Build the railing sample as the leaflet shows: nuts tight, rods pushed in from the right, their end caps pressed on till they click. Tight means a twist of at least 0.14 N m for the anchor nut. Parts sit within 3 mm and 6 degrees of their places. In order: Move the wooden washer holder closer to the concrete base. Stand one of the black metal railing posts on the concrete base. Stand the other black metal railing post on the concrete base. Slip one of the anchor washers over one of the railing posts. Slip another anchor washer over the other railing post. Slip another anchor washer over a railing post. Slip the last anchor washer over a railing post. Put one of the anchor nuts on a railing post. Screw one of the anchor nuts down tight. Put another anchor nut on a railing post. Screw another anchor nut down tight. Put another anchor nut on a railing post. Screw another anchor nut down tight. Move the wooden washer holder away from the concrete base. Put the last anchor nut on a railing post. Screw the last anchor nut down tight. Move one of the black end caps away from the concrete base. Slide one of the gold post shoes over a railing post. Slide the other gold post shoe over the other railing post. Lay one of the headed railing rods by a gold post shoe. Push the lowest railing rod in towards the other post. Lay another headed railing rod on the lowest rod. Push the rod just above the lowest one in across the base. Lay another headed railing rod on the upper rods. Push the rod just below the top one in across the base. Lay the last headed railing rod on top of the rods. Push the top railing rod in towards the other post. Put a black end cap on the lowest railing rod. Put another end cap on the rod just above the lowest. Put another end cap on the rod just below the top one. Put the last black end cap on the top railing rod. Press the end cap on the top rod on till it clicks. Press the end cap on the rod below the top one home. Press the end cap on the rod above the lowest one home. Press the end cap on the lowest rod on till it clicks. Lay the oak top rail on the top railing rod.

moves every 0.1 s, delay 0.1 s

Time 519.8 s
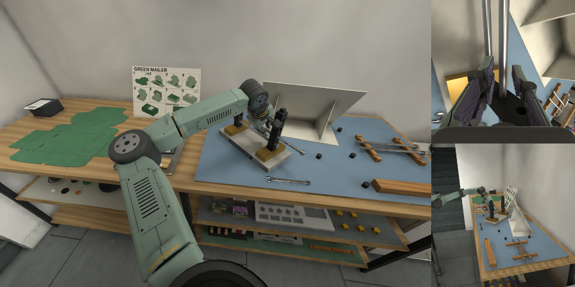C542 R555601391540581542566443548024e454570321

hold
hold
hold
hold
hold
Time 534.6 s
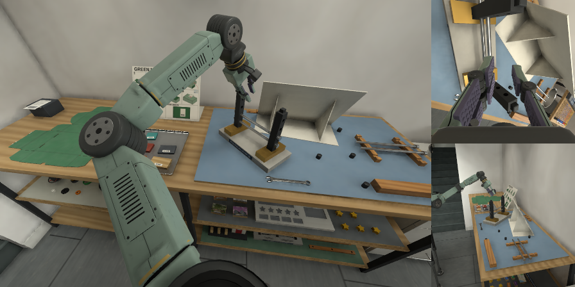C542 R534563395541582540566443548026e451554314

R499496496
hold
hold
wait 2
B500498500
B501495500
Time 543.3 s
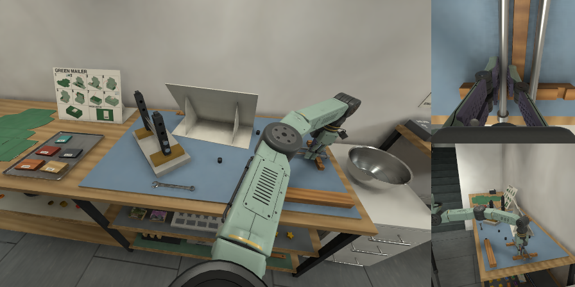C542 R609629379489599501513501599011e542569326

hold
hold
hold
hold
hold
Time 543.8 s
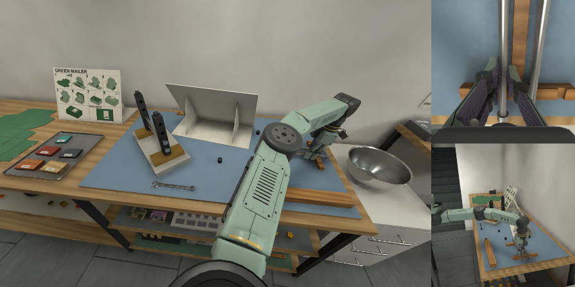C542 R609629379489599501513501599010e542569326

R500492500
R499483499
R493476496501502499500
R484473493502503498500
R470475489502505496500
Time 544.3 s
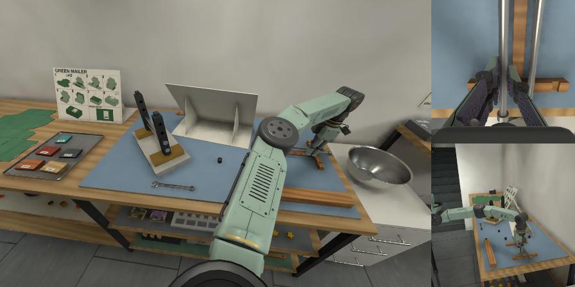C542 R606621378490600502515499599010e538565327

R460479484503507496500
R454480481503508495500
R453481479503509496500
R452481479503508496500
R452481480504508496500
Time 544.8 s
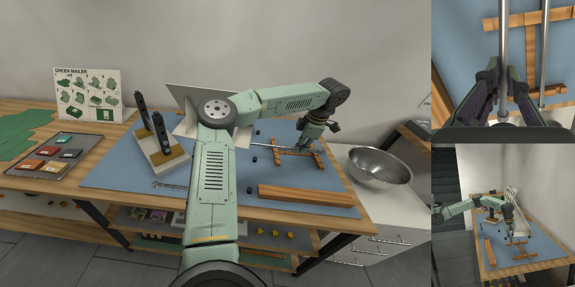C542 R584610369500599511528489595010e503554332

R453482481504508496500
R452482480504509496500
R453482480504509496500e443499479
R453482480504508497500
R452483480504508497500
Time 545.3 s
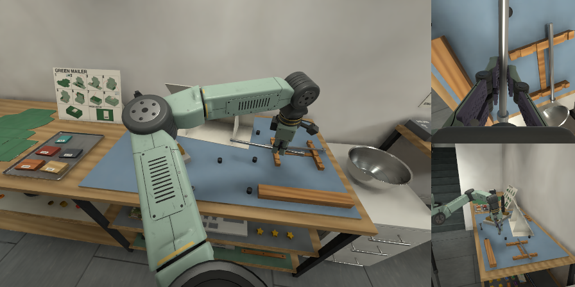C542 R558600358511597520541478588010e468549323

R452484480505508497500
R452485480505508497500
R453485480505508497500
R452486479506509497500
R451486480506508497500
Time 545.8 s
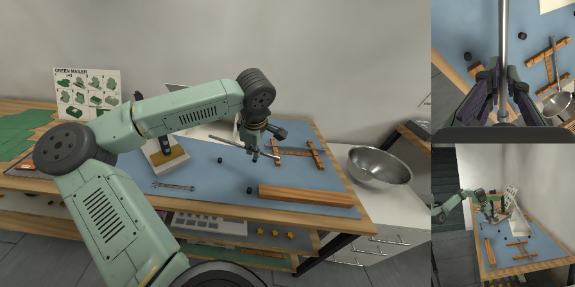C542 R533591347521594527552466578010e439553304

R450487480506508497500
R451488479506508497500
R451490479506508498500
R451491480506508498500
R450492479506507498500
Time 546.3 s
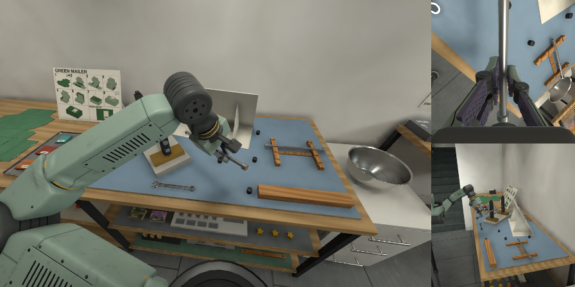C542 R506585336531589535561453565010e419569276

R451494480507507498500
R456496482506507498500
R461498484505506499500
R471499488504504499500
R481499492503503499500
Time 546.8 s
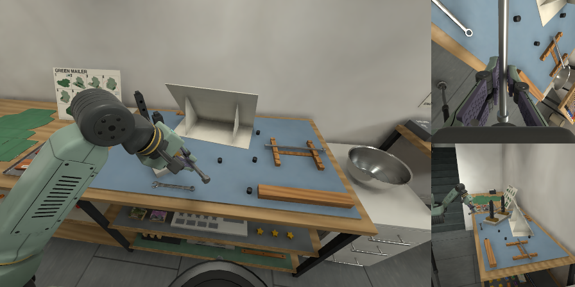C542 R483583326538583541565444551010e414590251

R489500496
R495500499
hold
hold
R501504504501500500500
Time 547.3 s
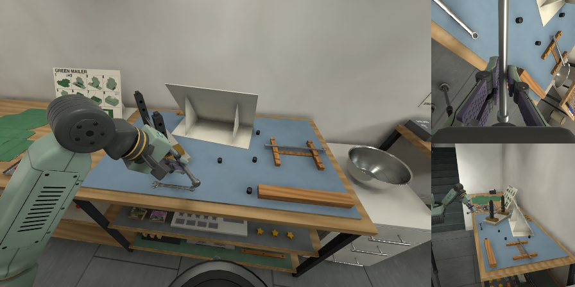C542 R478583324540582542566443549010e414595246

R502510508
R503515512
R504517514
R504516513
R502512511501499501500
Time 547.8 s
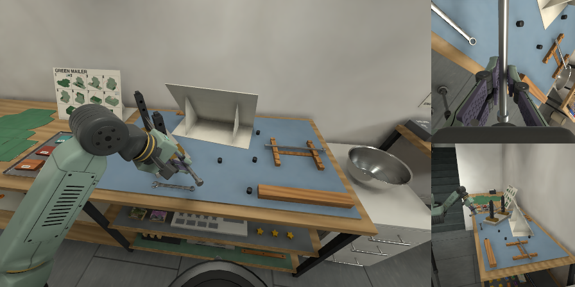C542 R480589330540581542566443548010e415599249

R499507509
R497502506
R497500504
R498499502
R499499501
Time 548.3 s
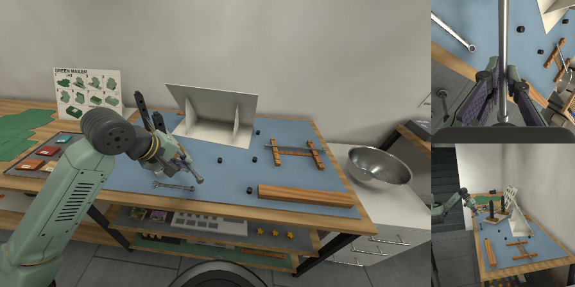C542 R479592334539581543566443548010e416601251

hold
hold
R496500505
R491500512
R484500521
R479500528
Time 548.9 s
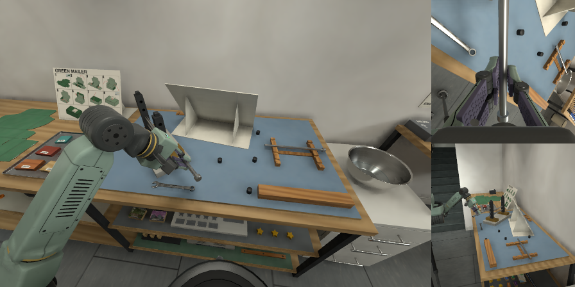C542 R477592336539581543566443548010e416600252

R476499533
R475499535
R475500534
R476500532
R480500527
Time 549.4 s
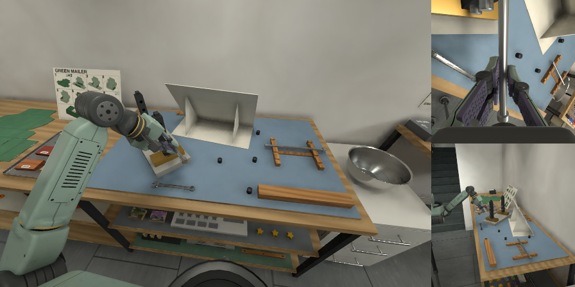C542 R464592354540582542566443548010e416598261

R484500522
R489500515
R494499509
R497499504500500500500
R499500501500500500515
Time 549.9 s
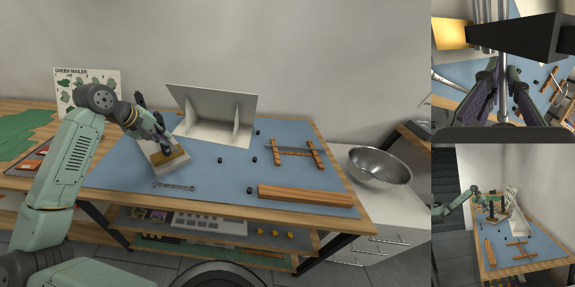C542 R457592364539581543566443548010e417595267

hold
hold
hold
hold
hold
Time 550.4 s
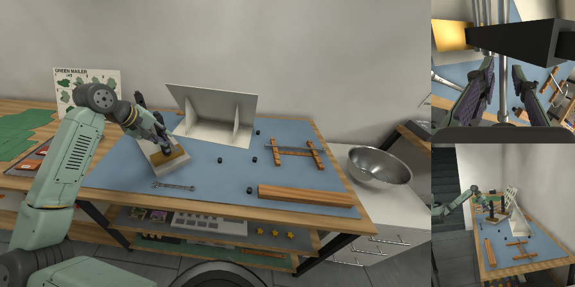C542 R456592365539581543566443548026e417595267

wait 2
R497494497
R494486493
R489476488
R484470485
R480469489
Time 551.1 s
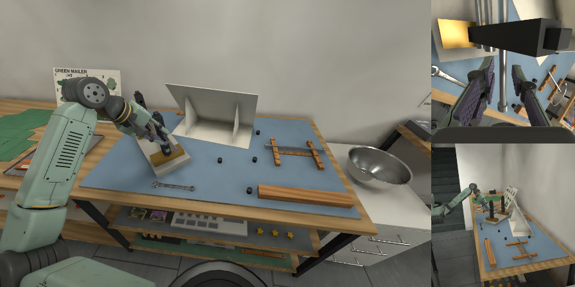C542 R454586362539581543566443549025e416591265

R477472499
R476484516499501499500
R475495530
R476501533500500500500
R480501528
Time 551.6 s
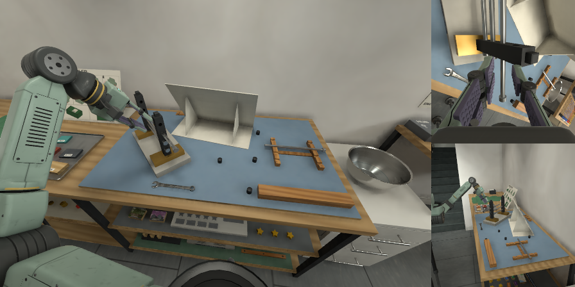C542 R441575366541581541566442548025e416581270

R485500521
R490500515
R494501508
R498501504
hold
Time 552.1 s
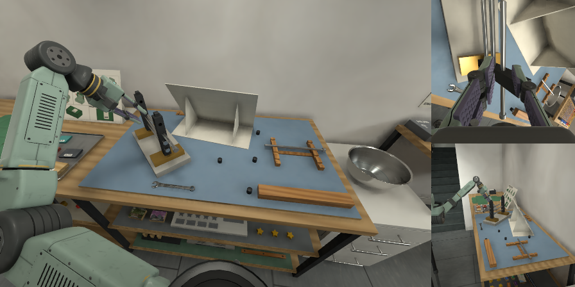C542 R434575376541581542566442548025e419577277

R500500501
hold
hold
R503506503
R507514507
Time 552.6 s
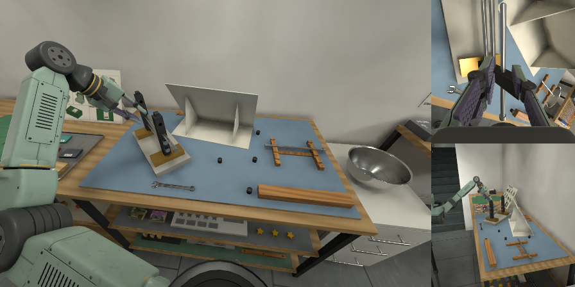C542 R434575376540581542566442548025e419577277

R512524512
R514530515
R513527513
R511522511
R508514508
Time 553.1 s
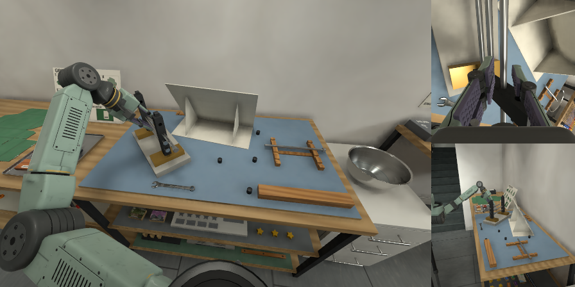C542 R440588383540581542566443548025e420584280

R505509505
R502505502
hold
hold
R500499500500500500474
hold
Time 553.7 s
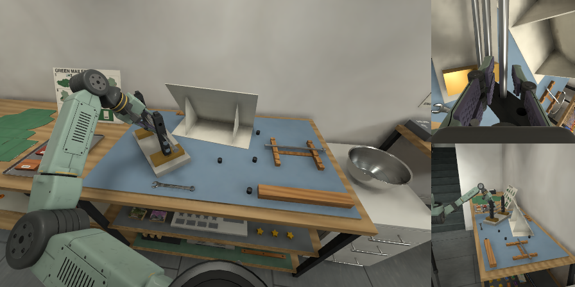C542 R442592385540581542566442548025e421587281

R500500500
hold
hold
hold
hold
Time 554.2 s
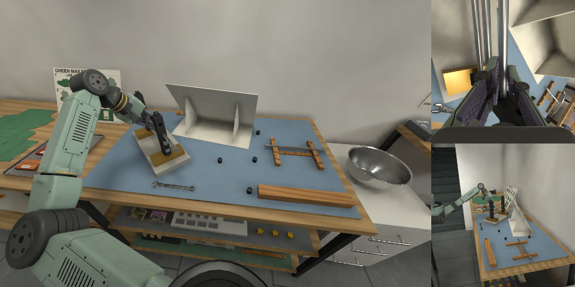C542 R442592385540581542566442548011e421587281

hold
hold
hold
R495500506
R490500512
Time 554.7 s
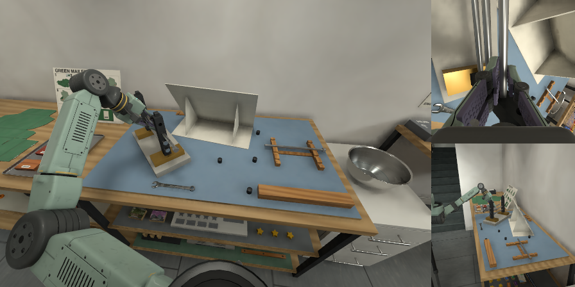C542 R442592385540581542566442548010e421587281

R488500517
R486499519
R486499519501499501500
R488500516
R491500512
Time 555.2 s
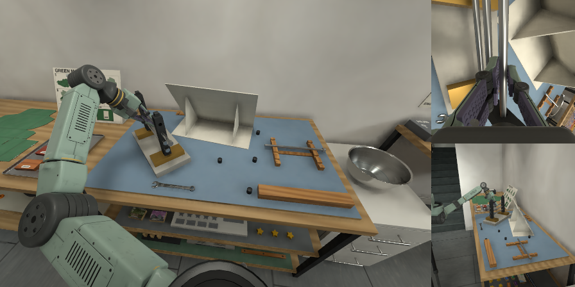C542 R435592394540581542566443548010e424582288

R494500508
R496500504
R498500502
hold
R500500501500500500500
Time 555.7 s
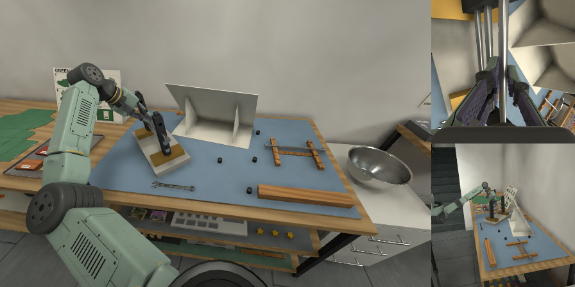C542 R432592397540581543566443549010e426580292

hold
hold
R496500505
R492500511
R489500515
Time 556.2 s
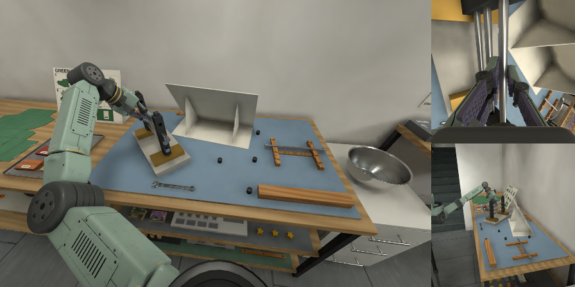C542 R432592398540581542566443548010e426579293

R488499517
R490499513
R494500508
R496500504
R498500502
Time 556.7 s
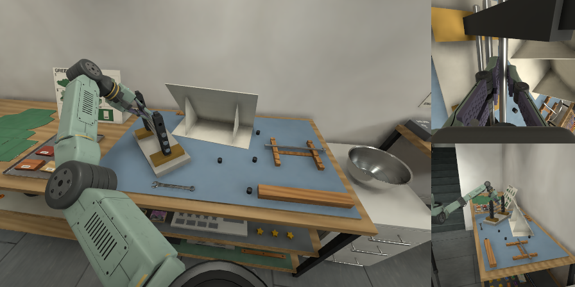C542 R426592406540581542566442548010e432574301

hold
hold
R498499502500499500515
hold
R499500501500500500500
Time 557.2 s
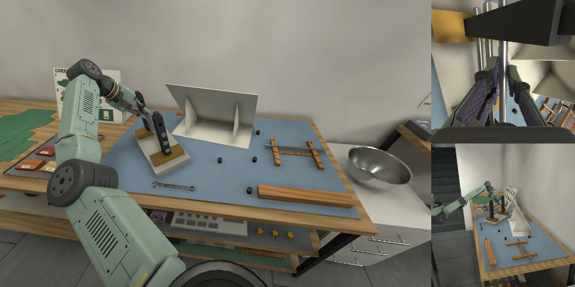C542 R426592406540581542566443549012e432573301

hold
hold
hold
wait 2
R498494497
R495487494
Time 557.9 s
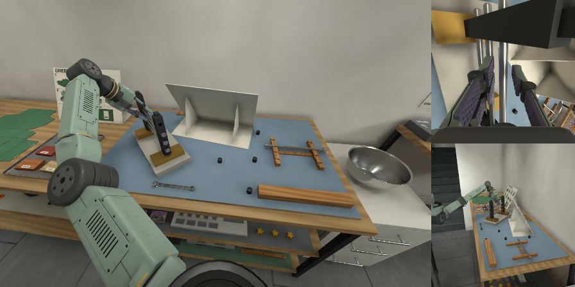C542 R426591406540581542566443549025e433573301

R491477490
R490471489
R494470493
R499474498
R501481500
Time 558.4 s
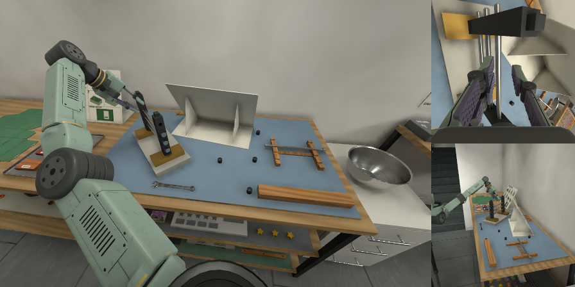C542 R422578402540581543566442549026e433565301

R500489500
R499495501
R500498501
hold
hold
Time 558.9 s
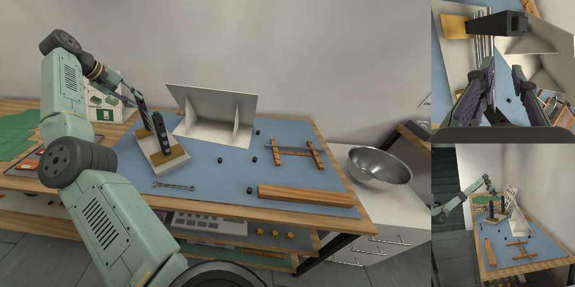C542 R422573402540581542566443549026e436560303

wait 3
B500497500
B499493500
B499488500
B499485500
B498482500
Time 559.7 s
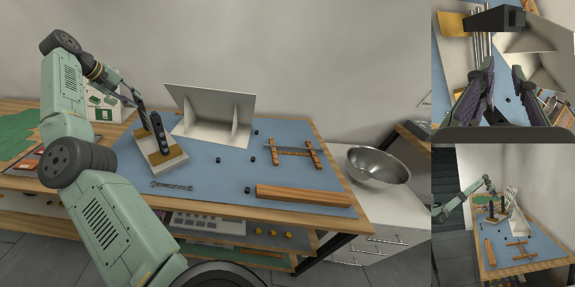C542 R422573402540581542566443549026e436560303

B498479500
B498475500
B497472500
B497469500
B497467500
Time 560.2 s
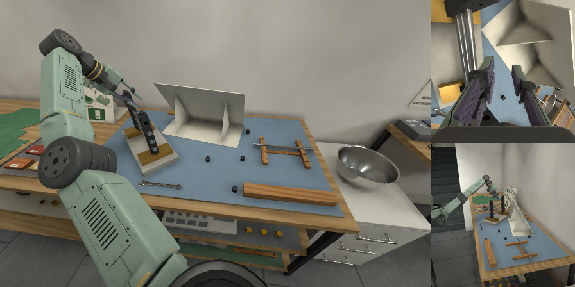C542 R422573402540581542566443549026e436560303

B497464500
B497462500
B496460500
B496459500
B496458500
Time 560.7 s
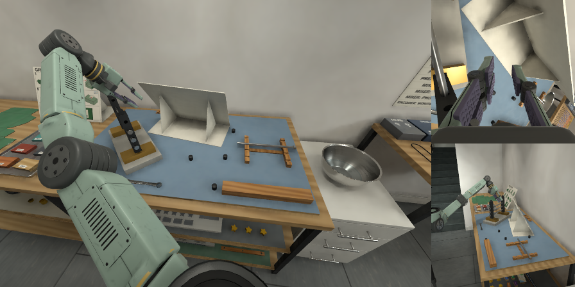C542 R422573402540581542566443549026e436560303

B496457500
B496457500
B496455500
B496456500
B496457500
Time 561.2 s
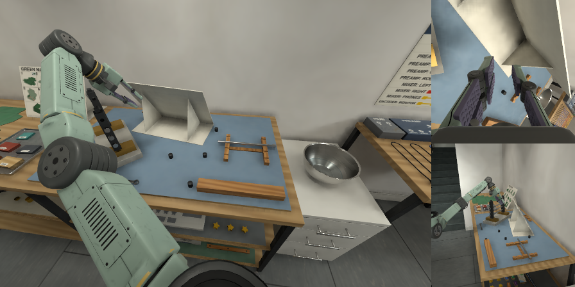C542 R422573402540581542566443549026e436560303

B496457501
B496458500
B496460500
B497461500
B497464500
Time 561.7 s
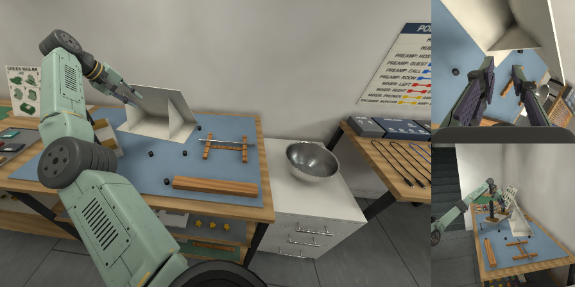C542 R422573402540581542566443549026e436560303

B497466500
B497469500
B497471500
B497474500
B498477500
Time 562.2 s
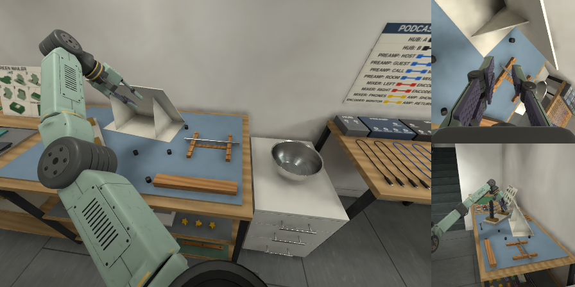C542 R422573402540581542566443549026e436560303

B499481500
B499484500
B499487500
B499491500
B499495500
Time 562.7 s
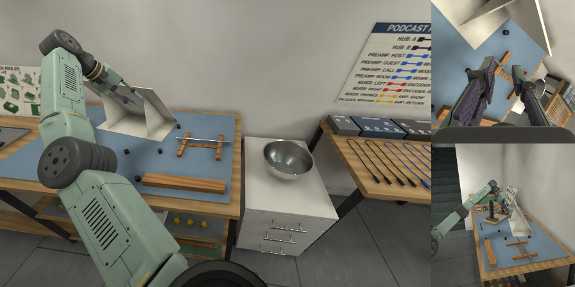C542 R422573402540581542566443549026e436560303

hold
hold
hold
R508503500498498500504
R518505499496497501500
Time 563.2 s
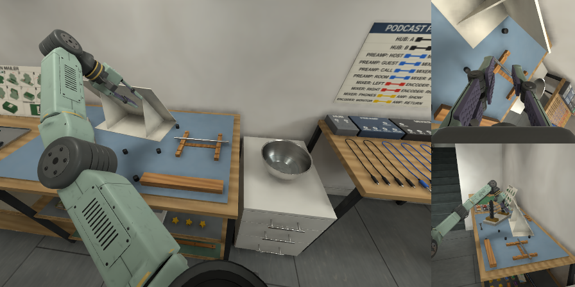C542 R422573402540581542566443549025e436560303

R530510499494494502500
R542514500491491503500
R549517500490490504500
R552517501489489504500
R550518501489488504500
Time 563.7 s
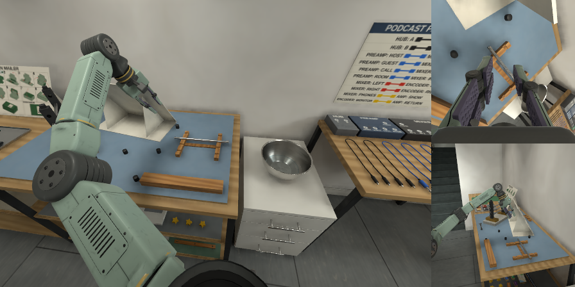C542 R443580402529589535560455566030e432566300

R549518501490489504500
R550520501491489504500
R549521501491488504500
R549523501491488505500
R547524501491488506500
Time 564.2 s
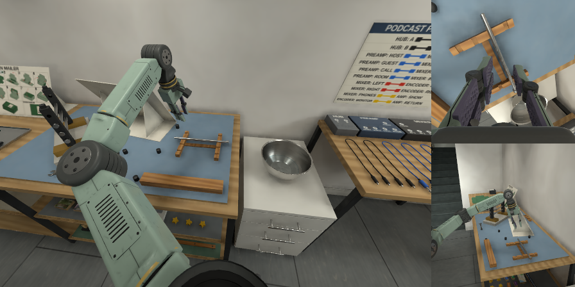C542 R470591402514596523546473585029e438566307

R547525501491488506500e526504523
R546527501492487506500
R544529500493487506500
R543530500493488506500
R536527501494490506500
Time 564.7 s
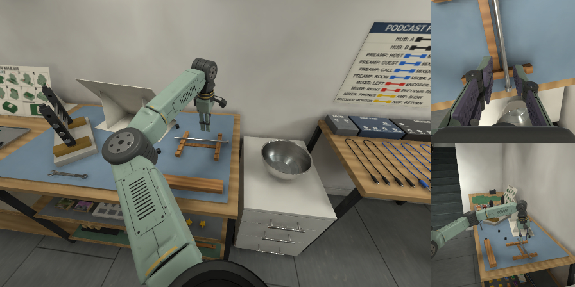C542 R495606403498600509526491596029e453568319

R531525501495491505500
R521519500497493504500
R513513500498496503500
R507506500499498501500
R504503500500499500500
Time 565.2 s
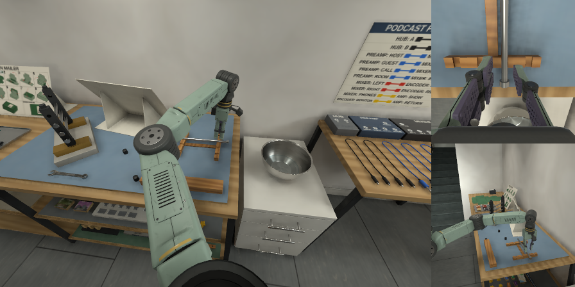C542 R508617403490599501513500599029e466570327

hold
hold
hold
R494503501
R487507502
R480512504
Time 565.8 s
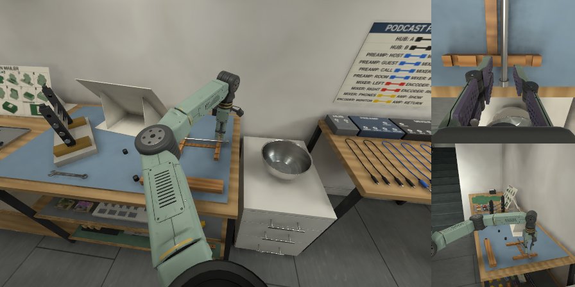C542 R507618403490599501513500599030e466571327

R477515505
R483518503
R491517501
R498514500
R500509500
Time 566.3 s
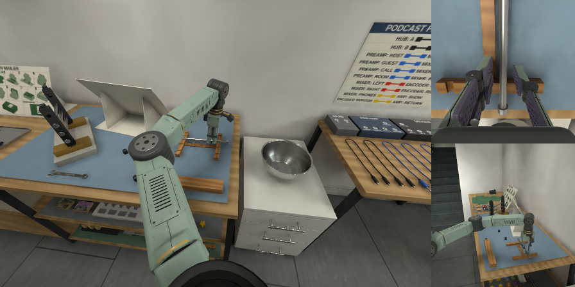C542 R498626405490599501513500599030e461575325

R499504500
hold
R500500500
R501500500500500500470
hold
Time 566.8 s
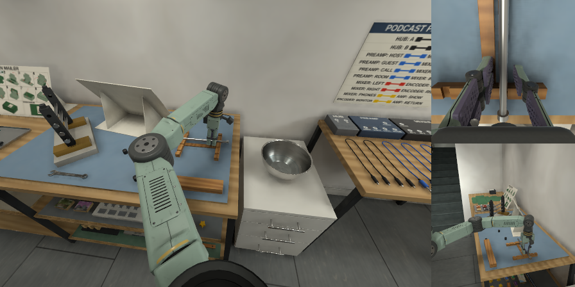C542 R498628405490599501513500599029e461576325

hold
hold
hold
hold
hold
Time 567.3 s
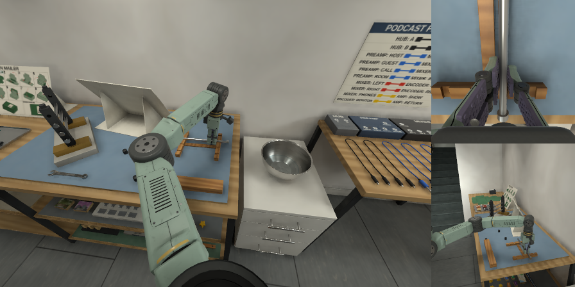C542 R498628405490599501513500599011e461576325

hold
hold
hold
hold
hold
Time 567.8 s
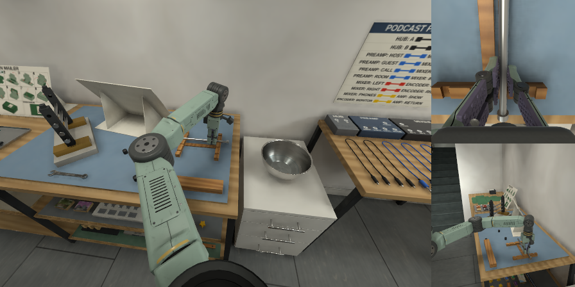C542 R498628405490599501513500599010e461576325

R500492500
R499484499
R499477493
R498475484
R496477470e475482483
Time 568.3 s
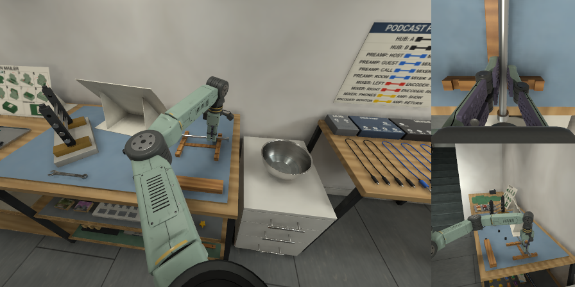C542 R498621403490599502513500599010e460573324

R494482457e466477475
R493485450e465477471
R493487449e468480470
R494488450e474473469
R494488449e475476467
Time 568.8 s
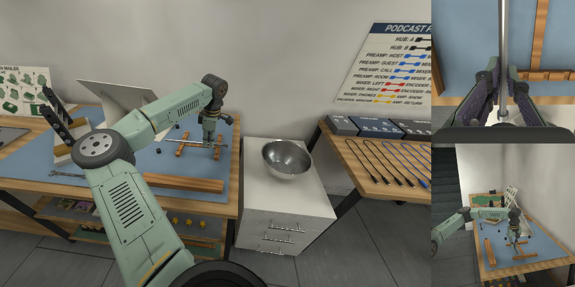C542 R495612378490599503513499599010e444563311

R493489449
R493490449
R493492449
R493494448
R494496449
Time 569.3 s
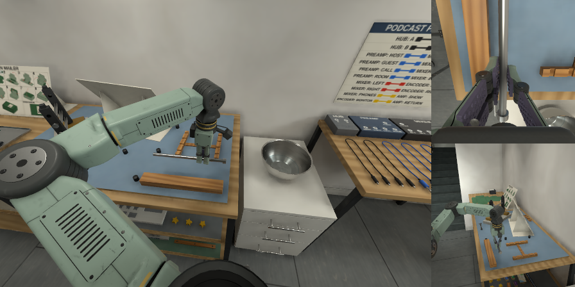C542 R491607351490599502513499599010e430554292

R494499449
R494502450
R494505453
R495507459
R496506469
